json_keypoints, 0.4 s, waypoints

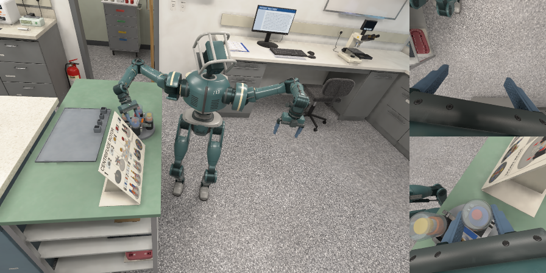R 260 -403 130, 34 50 -79, 83 -56 0, 51. L 335 473 285, 0 0 -100, 0 100 0, 110. Base. Camera 1343 24 1034, -76 1 -65, -10 99 13
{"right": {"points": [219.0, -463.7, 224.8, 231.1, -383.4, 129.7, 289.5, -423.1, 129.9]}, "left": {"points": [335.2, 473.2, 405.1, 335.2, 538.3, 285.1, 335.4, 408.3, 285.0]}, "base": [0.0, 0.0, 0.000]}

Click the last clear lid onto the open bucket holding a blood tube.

{"right": {"points": [219.6, -462.6, 222.3, 235.7, -385.2, 127.0, 286.1, -419.6, 127.1]}, "left": {"points": [335.2, 473.2, 404.5, 335.1, 538.3, 284.6, 335.4, 408.3, 284.5]}, "base": [-0.6, -0.2, 0.000]}
